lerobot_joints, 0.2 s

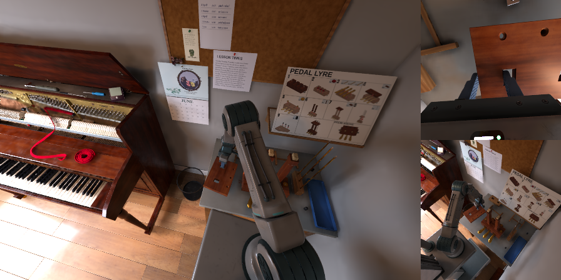R joints -32 62 -9 97 26 22 -79, 526 234 78, 0 4 -100, -99 11 0, 47. Torso joints 592. Base. Camera -2 173 919, 62 18 -76, 28 -96 0
{"j1.pos": -32.5, "j2.pos": 61.7, "j3.pos": -8.8, "j4.pos": 96.9, "j5.pos": 25.7, "j6.pos": 22.5, "j7.pos": -79.3, "grip.pos": 43, "t1.pos": 591.8, "forward.pos": 0.0, "left.pos": 0.0, "turn_left.pos": 0.0}

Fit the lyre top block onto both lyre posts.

{"j1.pos": -30.2, "j2.pos": 55.2, "j3.pos": -8.2, "j4.pos": 103.5, "j5.pos": 31.8, "j6.pos": 22.5, "j7.pos": -71.8, "grip.pos": 34, "t1.pos": 592.0, "forward.pos": 0.0, "left.pos": 0.0, "turn_left.pos": 0.0}
